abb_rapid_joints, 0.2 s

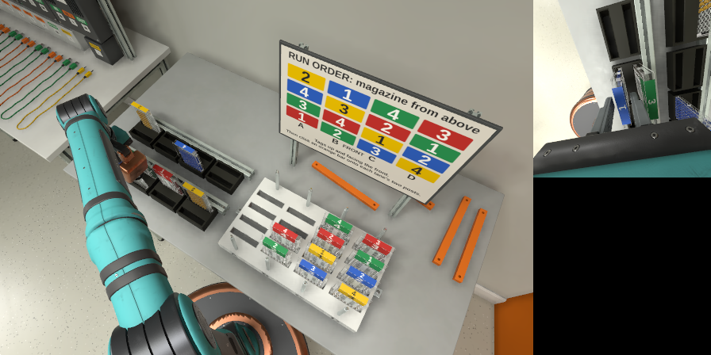R joints -67 -4 106 0 78 154, 273 511 123, 0 0 -100, 100 7 0, 29. Base. Camera 154 -116 905, 37 31 -88, 59 -81 -3
MoveAbsJ [-67.5,-3.8,105.7,-0.2,78.0,153.6], vmax, fine, tool0;
g_MoveTo 29.3;
Set_base [0.0,0.0,0.0];

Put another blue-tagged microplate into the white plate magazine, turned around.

MoveAbsJ [-67.5,-3.9,105.7,-0.1,78.1,153.5], vmax, fine, tool0;
g_MoveTo 2.0;
